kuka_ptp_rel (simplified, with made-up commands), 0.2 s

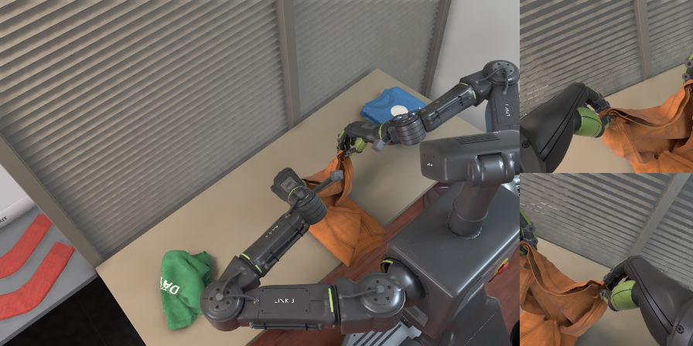R joints 95 55 -93 138 40 -68 99, 439 -96 199, 23 34 -91, 97 1 25, 0, tips 16 45 122, 20 59 125, 4 59 125, -12 53 122, -28 55 109. L joints 89 52 -85 137 39 -72 96, 447 88 205, 25 -34 -91, -96 0 -27, 0, tips 16 -47 121, 21 -60 126, 4 -60 124, -13 -55 121, -27 -57 109. Torso joints 479. Base. Camera -163 561 1290, 52 -31 -79, -63 -76 -12

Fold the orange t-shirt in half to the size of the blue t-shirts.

R: PTP_REL {A1 -0.01, A2 0.04, A3 0.02, A4 -0.32, A5 0.11, A6 0.27, A7 -0.27}
L: PTP_REL {A1 -0.01, A2 0.03, A3 0.02, A4 -0.43, A5 0.11, A6 0.34, A7 -0.31}
